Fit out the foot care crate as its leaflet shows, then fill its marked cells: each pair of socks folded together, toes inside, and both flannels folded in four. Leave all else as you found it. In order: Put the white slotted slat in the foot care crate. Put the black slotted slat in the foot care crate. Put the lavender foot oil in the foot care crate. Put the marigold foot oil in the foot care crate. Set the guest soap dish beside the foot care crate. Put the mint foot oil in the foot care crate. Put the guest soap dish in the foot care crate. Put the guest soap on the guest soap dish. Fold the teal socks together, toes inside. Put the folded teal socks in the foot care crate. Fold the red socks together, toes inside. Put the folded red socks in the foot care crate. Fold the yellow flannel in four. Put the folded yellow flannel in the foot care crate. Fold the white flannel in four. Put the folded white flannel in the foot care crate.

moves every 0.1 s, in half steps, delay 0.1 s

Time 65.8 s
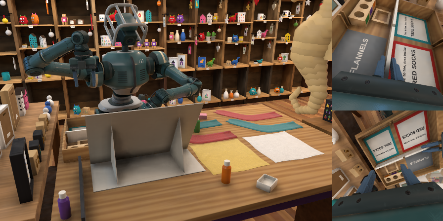C519 R406578552500600499599500513068e340555570 L457630553429566476468500595025e540597626

L500498502
L509482503
L517464506
L523454507
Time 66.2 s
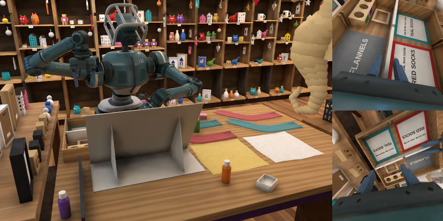C519 R406578552500600499599500513068e340555570 L458627553429566476468500595031e541595627

L524452509
L526446512500502500500
L529444518500506500506
L532438526500510500500
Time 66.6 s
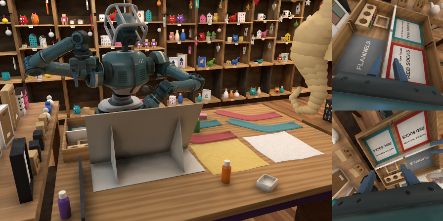C519 R406578552500600499599500513068e340555570 L464617555429566477469500595031e545590629

L535436529500512500506
L537432531500512500500
L537432533500512500504
L537430533500514500500
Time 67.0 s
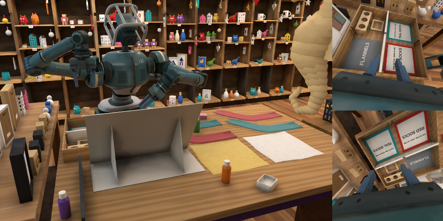C519 R406578552500600499599500513068e340555570 L471603562427566482477500597045e550585633

L537430533500514500505
L537430533500514500500
L535436531502512500500
L523458521502508500500
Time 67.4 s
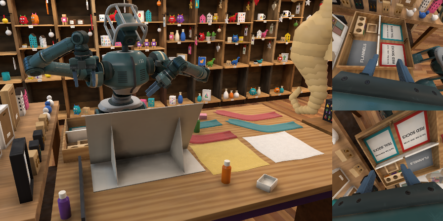C519 R406578552500600499599500513068e340555570 L478589568426566488485501599050e552580635

hold
hold
hold
hold
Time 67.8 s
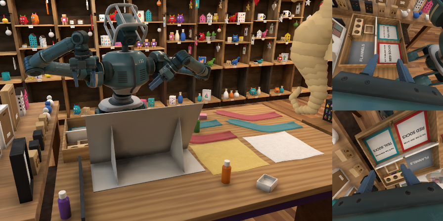C519 R406578552500600499599500513068e340555570 L481584571425566492489500599050e553578636

L500500500
B500499504
B501495516
B502490533
B503484550
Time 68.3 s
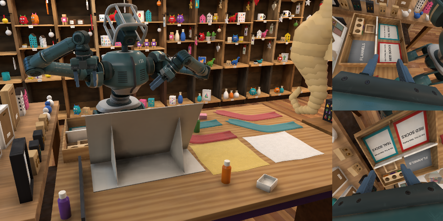C519 R408577551500600499599500516068e341555567 L483584571426566489486500599050e553578638

B503481560
B504480564
B504482560
B503485550
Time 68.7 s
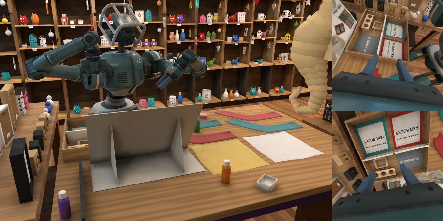C519 R422578543500600499594500533068e353555549 L492584576429566476469500595050e550578653

B501490535
B500495516
hold
hold
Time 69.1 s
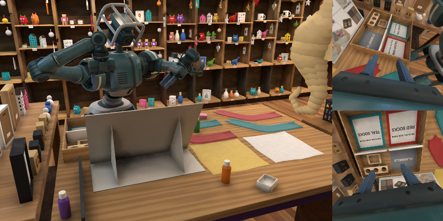C519 R430578540500600499591500541068e362555537 L497584579431566470461500592050e547578662

hold
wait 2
R500498500
R500494500e500494500 L500502500e500498502
R500486500e500486500 Le501494504
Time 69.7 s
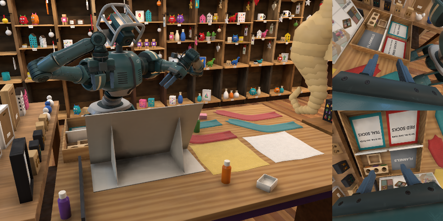C519 R430577540500600499591500541068e362555538 L496584579431566471461500592050e547577662

R500480500e500478500 Le501490506
R500474500e500472500 Le501488506
R500468500e500466500 Le501486506
R500462500e500462500 Le501482508
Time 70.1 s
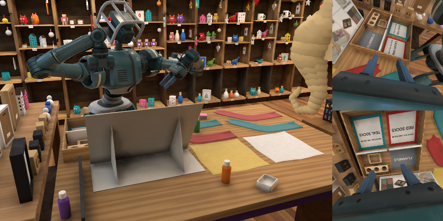C519 R430572540500600499591500541068e362549538 L497584579431566471461500592050e547575663

R500460500e500460500 Le501480508
R500460500e500460500 Le499480508
R500460500e500460500 Le499480506
R500462500e500460500 L500500500e499480506
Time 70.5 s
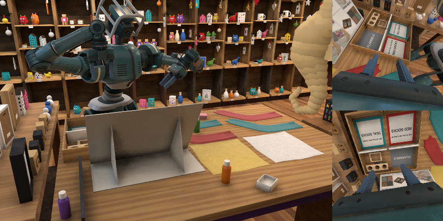C519 R430564540500600499591500541068e362541537 L496584579431566471461500592050e547570665

R500466500e500464500 Le499482506
R500470500e500470500 L500498500e499484506
R500476500e500476500 Le499488504
R500482500e500482500 L500498500
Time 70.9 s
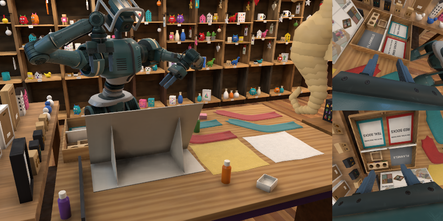C519 R430557540500600499591500541068e362535537 L496584579431566471461500592050e547568666

R500490500
hold
hold
hold
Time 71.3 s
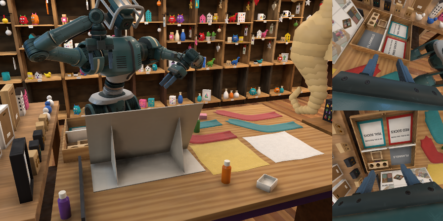C519 R430555540500600499591500541068e362533537 L496584579431566471461500592050e547567666

R498508488502514500500
R494516477502528500496
R494522471504536499500
R496520472504536497500
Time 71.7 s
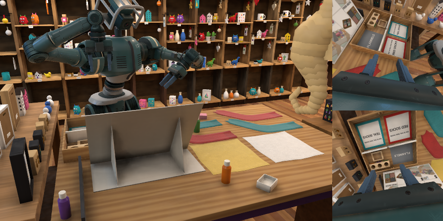C519 R429558536500600501597499525064e360535538 L496584579431566471461500592050e547567666

R496520472502536498500
R494520471502536500496
R494520471504536499500
R496520472504534499500
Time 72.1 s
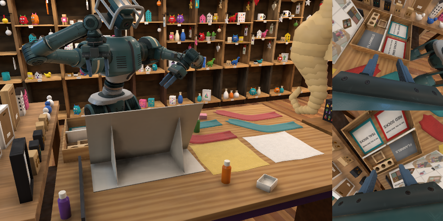C519 R428562530502600503600498499060e358538538 L496584579431566471461500592050e547567666

R496520472502534500500
R496520472502536500496
R496520470502536498500
R496520470502534498500
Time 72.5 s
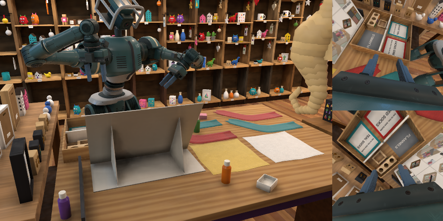C519 R427566524504600504596497473056e357540538 L496584579431566471461500592050e547567666

R494520471502534500500
R494518473504536499497
R496520472504536497500
R496520470502534498500
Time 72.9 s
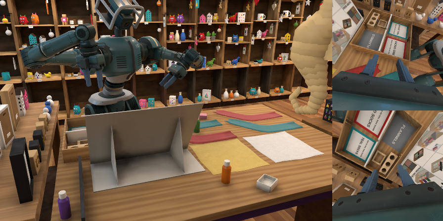C519 R426571518506600506586497449053e356542539 L496584579431566471461500592050e547567666

R496520470502534500500
R496520472504536499496e496498503
R496520472504536499500
R496518470502534498500
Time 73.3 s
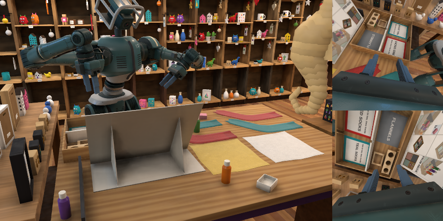C519 R425575512508599506570498429049e355542539 L496584579431566471461500592050e547566666

R496520470502534498500
R496520470502536500496
R494520471502536500500
R496520472502534498500
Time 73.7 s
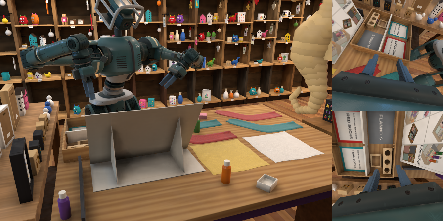C519 R424579505511599505550499413045e355543539 L496584579431566471461500592050e547566666

R494520475501534496500
R495520479499534494496
R495520481497534494500
R493520483497534492500
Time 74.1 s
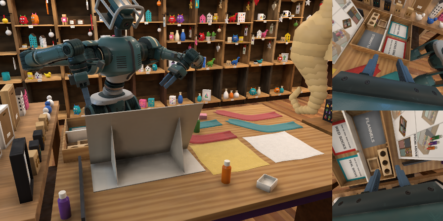C519 R423583501515599502526498404041e353545540 L496584579431566471461500592050e547566666

R493520483497534490500
R493520483497534490500
R495520482495534493500
R493520483495534493496
